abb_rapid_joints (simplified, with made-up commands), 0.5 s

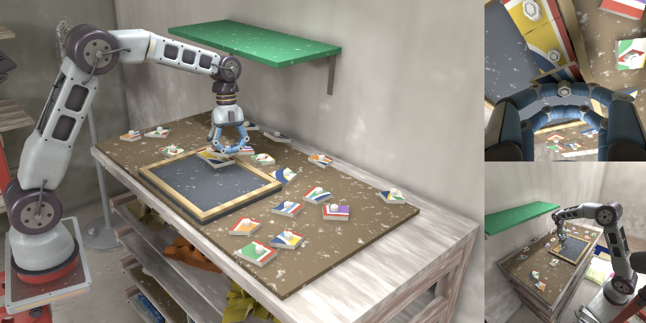R joints -7 24 88 -12 72 17, 878 17 89, -3 -21 -98, 99 -11 -1, 14, tips 18 -16 130, 18 15 131, -18 6 129, -18 -5 129. Torso joints 255. Base. Camera 396 -1129 712, 37 81 -47, 91 -41 0
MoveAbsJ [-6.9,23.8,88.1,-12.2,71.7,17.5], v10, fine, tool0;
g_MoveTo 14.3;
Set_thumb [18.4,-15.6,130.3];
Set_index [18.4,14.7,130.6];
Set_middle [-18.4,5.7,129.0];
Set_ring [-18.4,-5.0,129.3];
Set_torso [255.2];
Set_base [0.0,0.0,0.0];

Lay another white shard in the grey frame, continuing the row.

MoveAbsJ [-4.5,25.3,89.1,-12.3,70.8,23.9], v80, fine, tool0;
g_MoveTo 0.5;
Set_thumb [18.4,-5.3,124.9];
Set_index [18.4,-1.9,121.1];
Set_middle [-18.4,-6.9,121.4];
Set_ring [-18.4,8.3,120.8];
Set_base [0.3,0.0,0.0];
